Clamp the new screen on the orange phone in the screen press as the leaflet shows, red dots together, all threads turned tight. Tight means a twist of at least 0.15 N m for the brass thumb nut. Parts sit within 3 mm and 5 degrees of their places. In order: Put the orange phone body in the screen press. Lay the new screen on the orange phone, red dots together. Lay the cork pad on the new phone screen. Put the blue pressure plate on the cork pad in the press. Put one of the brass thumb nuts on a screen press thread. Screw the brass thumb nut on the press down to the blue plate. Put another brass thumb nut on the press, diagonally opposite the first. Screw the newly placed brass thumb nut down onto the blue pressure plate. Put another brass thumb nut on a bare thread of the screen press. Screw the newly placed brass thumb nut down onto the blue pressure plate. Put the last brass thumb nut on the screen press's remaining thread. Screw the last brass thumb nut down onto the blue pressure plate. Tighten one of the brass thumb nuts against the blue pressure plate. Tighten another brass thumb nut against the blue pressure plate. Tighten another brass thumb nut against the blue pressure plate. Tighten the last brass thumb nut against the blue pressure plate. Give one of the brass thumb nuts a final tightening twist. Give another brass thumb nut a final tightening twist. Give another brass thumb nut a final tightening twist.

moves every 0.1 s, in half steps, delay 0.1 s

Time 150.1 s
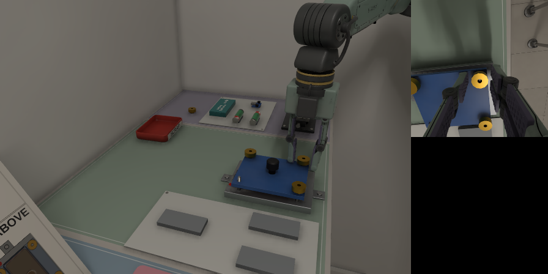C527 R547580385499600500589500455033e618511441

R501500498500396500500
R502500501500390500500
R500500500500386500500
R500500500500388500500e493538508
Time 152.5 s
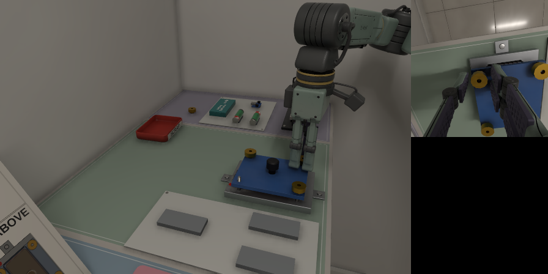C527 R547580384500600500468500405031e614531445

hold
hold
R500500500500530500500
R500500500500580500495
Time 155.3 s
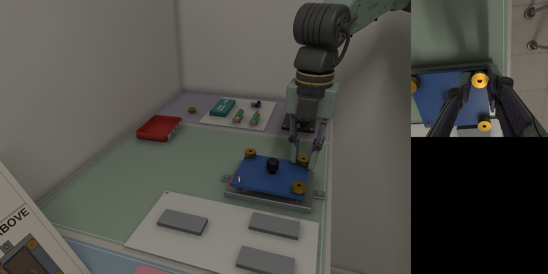C527 R547580385500600500589500455023e618508440

R501498498500500500510
hold
hold
hold
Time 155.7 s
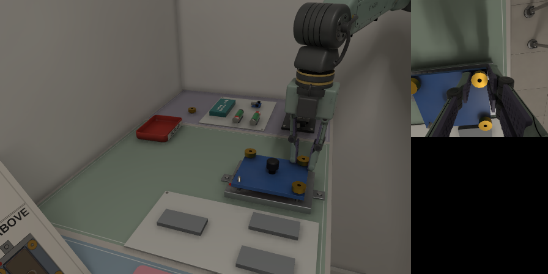C527 R547580385500600500589500454031e618508440

R500500500498488499500
R500500500498448499500
R500500500500410500500
R500500500500390500500
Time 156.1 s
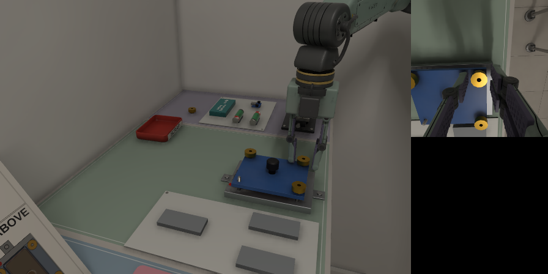C527 R547580385500600500595500469033e618510441

R500500500500388500500
R500500500500388500500e493540510
R500500500500390500500
R500502500500388500500
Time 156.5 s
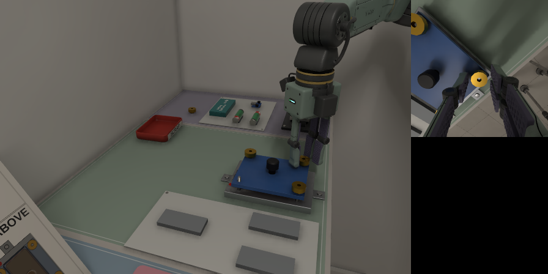C527 R547580384500600500582500557033e616519444

R500500500500388500500
R500500500500388500500
R500500500499388502500
R500500500499386502500
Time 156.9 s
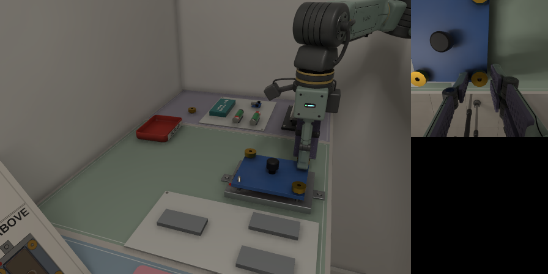C527 R547580385500600500515500599033e615525445

R500500500500388500500e493528502
R500500500500388500500
R500502500500388500500
R500500500502388501500
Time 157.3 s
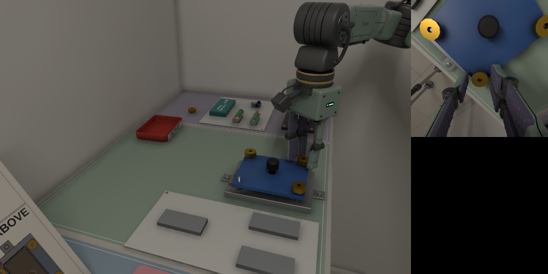C527 R547580385500600500437500578033e614531445

R501500498500388500500
R500500500500388500500e504492501
R500500500500390500500
R500500500500390500500
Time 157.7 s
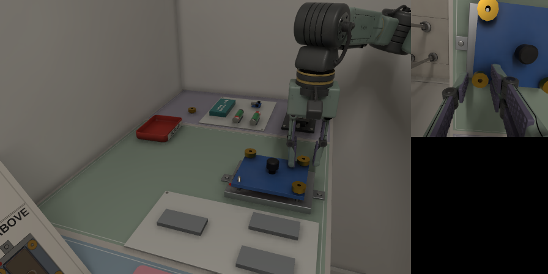C527 R547580384500600500401500516033e613532445

R500500500500386500500e498506499
R499500502500390500500e504482499
R500500500500388500500
R500500500500388500500
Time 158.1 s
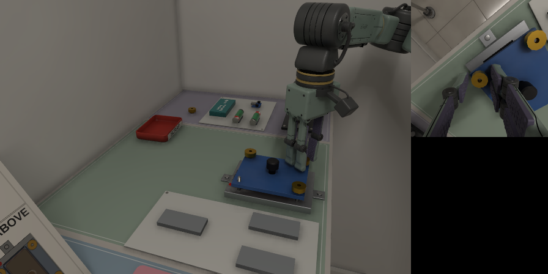C527 R547580385500600500421500439033e614531445

R500500500500398500487
R500500500500438500500
R500500500500480500500
R500500500
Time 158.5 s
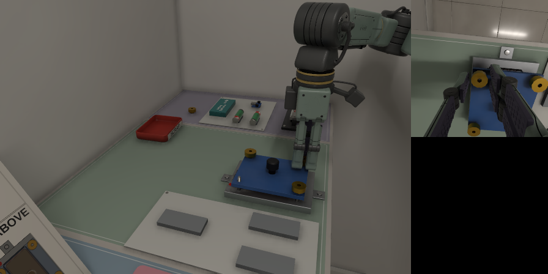C527 R547580385500600500476500403028e613534445

hold
hold
R500500500500512500495
R500500500500554500500
R500500500500598500500
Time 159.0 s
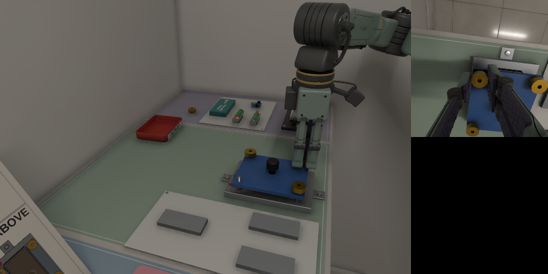C527 R547580385500600500474500403024e613534445

R500500500500618500500
R500500500500620500500
R500500500500624500500
R500500500500624500500
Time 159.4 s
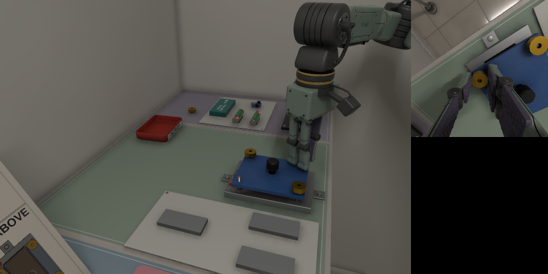C527 R547580385500600500414500450024e614529445

R500500500500622500500
R500500500500622500500
R502500501501622498500
R502500501501622498500
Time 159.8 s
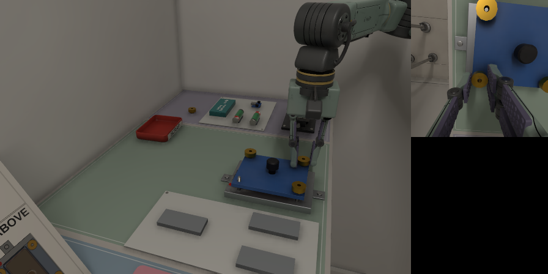C527 R547580384500600500412500547024e616520444

R502500501501622498500
R502500501500622500500
R502500501500624500500
R502500501501624498500e501486496
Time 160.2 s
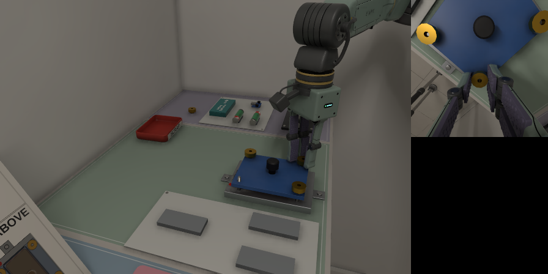C527 R547580385499600500483500599024e617512442

R502500499501620498500e496504501
R502498499501622498500
R502498499500622500500e500500500
R502498499500624500500
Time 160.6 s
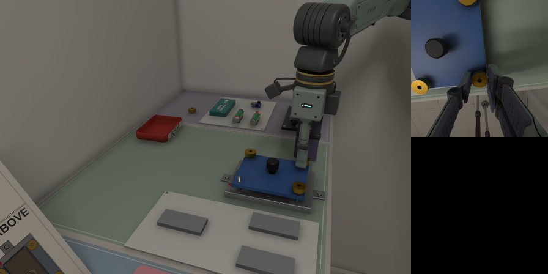C527 R547580385500600500566500575024e617511442

R502498499498620499500e499508502
R502498501498624499500e498504499
R502498499499622498500
R502498499501612498500e503470490
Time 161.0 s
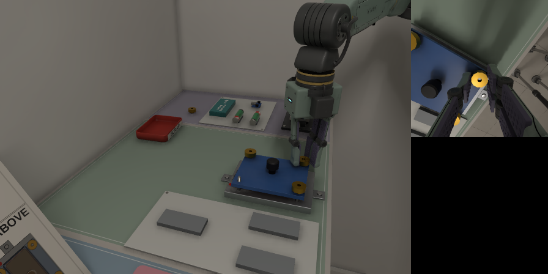C527 R547580385500600500600500495023e618510441

R502498499501568498500
R502498499500524500500
hold
hold
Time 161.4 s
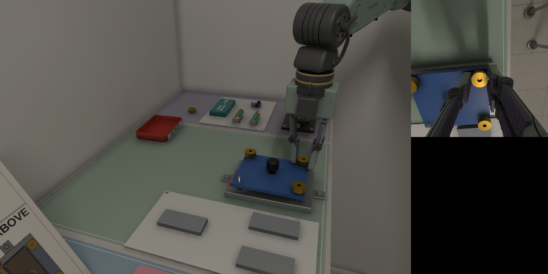C527 R547580385500600500589500455023e618508440

hold
R502498499501500498511
hold
hold
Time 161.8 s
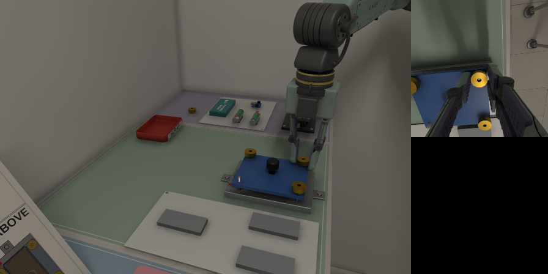C527 R547580385500600500589500455027e618507440

hold
R498496501
R492476506499498502500
R483462516501494502508
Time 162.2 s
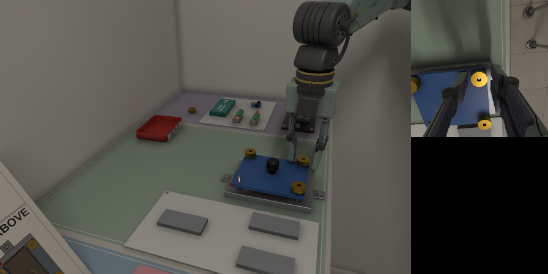C527 R547578385500600500589500455034e618507440

R456472541503488503500
R431490565505484504500
R419500576505480504500
R418500578505480504500
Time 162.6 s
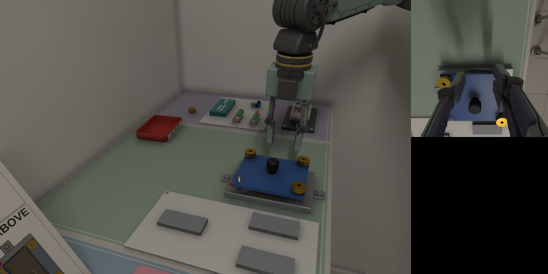C527 R534574397498600502594503465042e615508439

R418502578507480504500
R416502577507480506500
R416502577508480507500
R418502578509480505500
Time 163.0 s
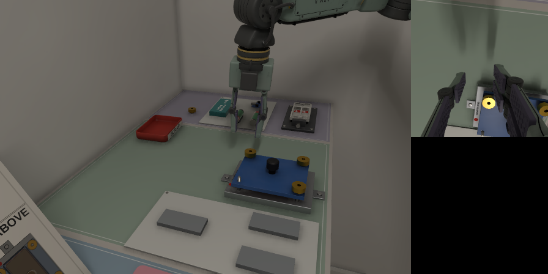C527 R519574411495600505597506478042e609511438

R418502578509478505500
R422502579509478505500
R425502584511474505500
R429502583513472506500
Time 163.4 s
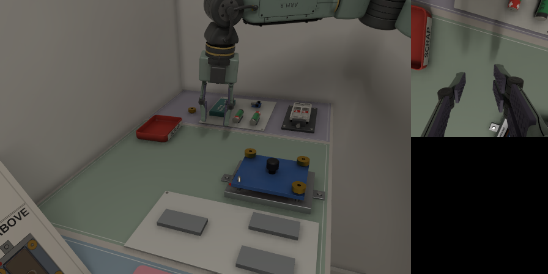C527 R501575430491599510600509497042e596517433

R437502586515468506500
R445502586515466506500
R459502582515464506500
R472502573517464505500
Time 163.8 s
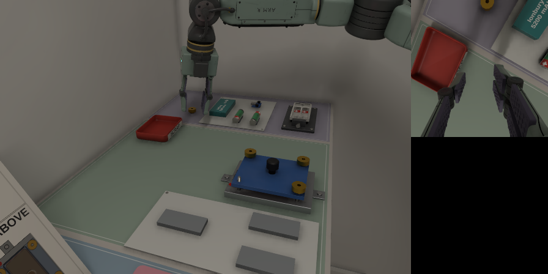C527 R489575448484597516597512522042e589521430

R482500568518466503500
R492500562518466503500
R502502555518466501500
R510502551518468501500
